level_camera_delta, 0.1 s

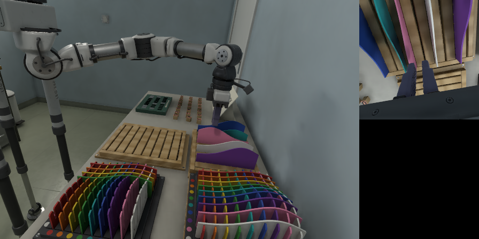R 154 289 623, 0 100 0, -10 0 -99, 12. Base. Camera 397, 4 43 90, 100 -10 0

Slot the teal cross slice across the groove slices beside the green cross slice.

R542516534 B500500500
